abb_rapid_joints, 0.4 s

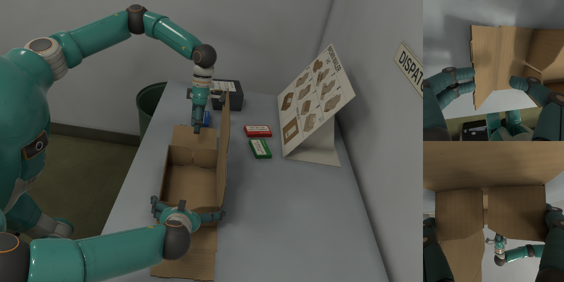R joints 112 76 -95 96 -16 40 1, 556 -92 845, 5 86 -50, -100 5 -2, 126, tips 0 -93 134, 12 77 144, -12 82 142. L joints 123 79 -88 96 -66 75 -47, 553 229 866, 1 -25 -97, 5 -97 25, 47, tips 0 31 129, 12 -33 131, -12 -33 131. Torso joints 337. Base. Camera 579 -760 1537, 2 81 -58, 99 6 12
T_ROB_R: MoveAbsJ [112.1,76.2,-95.2,96.3,-15.9,39.7,1.0], vmax, fine, tool0;
T_ROB_R: g_MoveTo 126.1;
T_ROB_R: Set_thumb [0.0,-92.8,134.2];
T_ROB_R: Set_index [11.5,76.7,144.4];
T_ROB_R: Set_middle [-11.5,82.2,141.5];
T_ROB_L: MoveAbsJ [122.9,79.4,-88.2,95.6,-66.2,74.9,-46.9], vmax, fine, tool0;
T_ROB_L: g_MoveTo 47.4;
T_ROB_L: Set_thumb [0.0,31.1,129.2];
T_ROB_L: Set_index [11.5,-33.3,130.6];
T_ROB_L: Set_middle [-11.5,-33.5,130.6];
Set_torso [337.1];
Set_base [0.0,0.0,0.0];

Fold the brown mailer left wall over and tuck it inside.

T_ROB_R: MoveAbsJ [112.2,75.7,-95.3,95.9,-15.9,39.7,1.5], vmax, fine, tool0;
T_ROB_R: Set_thumb [0.0,-81.0,140.6];
T_ROB_R: Set_index [11.5,66.2,148.5];
T_ROB_R: Set_middle [-11.5,77.2,144.5];
T_ROB_L: MoveAbsJ [118.9,81.2,-84.9,95.1,-55.4,66.8,-53.4], vmax, fine, tool0;
T_ROB_L: g_MoveTo 40.8;
T_ROB_L: Set_thumb [0.0,31.2,129.1];
T_ROB_L: Set_index [11.5,-26.7,129.1];
T_ROB_L: Set_middle [-11.5,-26.5,129.5];
Set_torso [336.1];
Set_base [-0.1,0.0,0.0];
